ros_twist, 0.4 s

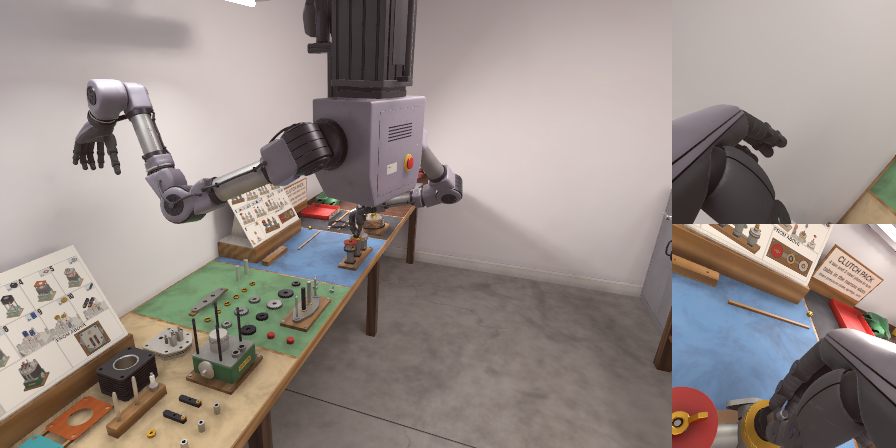R 359 -479 952, -1 1 -100, 96 -29 -1, 6, tips 14 34 125, 21 57 125, 5 53 125, -12 41 58, -27 39 53. L 592 424 1369, 0 0 -100, -100 0 0, 96, tips 15 12 123, 26 -105 124, 5 -106 125, -16 -106 122, -40 -102 103. Base. Camera -585 944 1618, 56 -75 -35, -80 -60 0

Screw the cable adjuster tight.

right_twist: {linear: {x: -0.004, y: -0.009, z: 0.000}, angular: {x: 0.00, y: -0.02, z: -2.00}}
right_gripper: {position: 0.000}
right_thumb: {thumb_x: 0.000, thumb_y: 0.000, thumb_z: 0.000}
right_index: {index_x: 0.000, index_y: 0.000, index_z: 0.000}
right_middle: {middle_x: 0.000, middle_y: 0.000, middle_z: 0.000}
right_ring: {ring_x: 0.000, ring_y: 0.003, ring_z: -0.005}
right_little: {little_x: -0.001, little_y: 0.002, little_z: -0.006}
left_twist: {linear: {x: 0.000, y: 0.000, z: 0.000}, angular: {x: 0.00, y: 0.00, z: 0.00}}
left_gripper: {position: 0.096}
left_thumb: {thumb_x: 0.000, thumb_y: 0.000, thumb_z: 0.000}
left_index: {index_x: 0.000, index_y: 0.000, index_z: 0.000}
left_middle: {middle_x: 0.000, middle_y: 0.000, middle_z: 0.000}
left_ring: {ring_x: 0.000, ring_y: 0.000, ring_z: 0.000}
left_little: {little_x: 0.000, little_y: 0.000, little_z: 0.000}
cmd_vel: {linear: {x: 0.000, y: 0.000}, angular: {z: 0.000}}
